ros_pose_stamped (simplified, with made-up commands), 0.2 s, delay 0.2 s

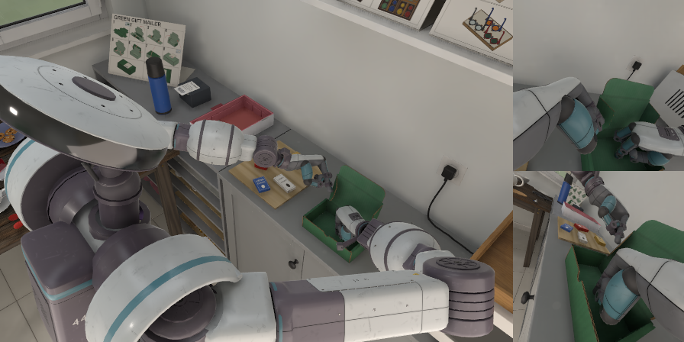R 698 -13 820, 10 24 -96, 50 83 26, 0, tips 30 54 100, 26 60 154, 9 54 93. L 737 93 923, 3 -79 -61, -100 -4 -1, 0, tips 29 -54 100, 26 -58 153, 9 -55 93. Base. Camera -77 -515 1958, 46 56 -69, 77 -64 -1
right_pose: {position: {x: 0.6984, y: -0.0129, z: 0.8197}, orientation: {x: 0.261, y: 0.956, z: 0.132, w: 0.017}}
right_gripper: {position: 0.0000}
right_thumb: {thumb_x: 0.0298, thumb_y: 0.0545, thumb_z: 0.0998}
right_index: {index_x: 0.0258, index_y: 0.0599, index_z: 0.1536}
right_middle: {middle_x: 0.0089, middle_y: 0.0540, middle_z: 0.0928}
left_pose: {position: {x: 0.7375, y: 0.0925, z: 0.9231}, orientation: {x: 0.646, y: -0.622, z: 0.320, w: 0.305}}
left_gripper: {position: 0.0000}
left_thumb: {thumb_x: 0.0295, thumb_y: -0.0542, thumb_z: 0.0999}
left_index: {index_x: 0.0260, index_y: -0.0583, index_z: 0.1532}
left_middle: {middle_x: 0.0086, middle_y: -0.0547, middle_z: 0.0926}
base: {forward: 0.0000, left: 0.0000, turn_left: 0.000}

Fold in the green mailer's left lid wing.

right_pose: {position: {x: 0.6972, y: -0.0133, z: 0.8073}, orientation: {x: 0.262, y: 0.957, z: 0.124, w: 0.016}}
right_thumb: {thumb_x: 0.0306, thumb_y: 0.0543, thumb_z: 0.1001}
right_index: {index_x: 0.0248, index_y: 0.0630, index_z: 0.1545}
right_middle: {middle_x: 0.0087, middle_y: 0.0538, middle_z: 0.0931}
left_pose: {position: {x: 0.7735, y: 0.0754, z: 0.9111}, orientation: {x: 0.648, y: -0.621, z: 0.320, w: 0.304}}
left_thumb: {thumb_x: 0.0296, thumb_y: -0.0554, thumb_z: 0.0998}
left_index: {index_x: 0.0259, index_y: -0.0589, index_z: 0.1537}
left_middle: {middle_x: 0.0085, middle_y: -0.0550, middle_z: 0.0932}
base: {forward: 0.0001, left: 0.0000, turn_left: 0.000}
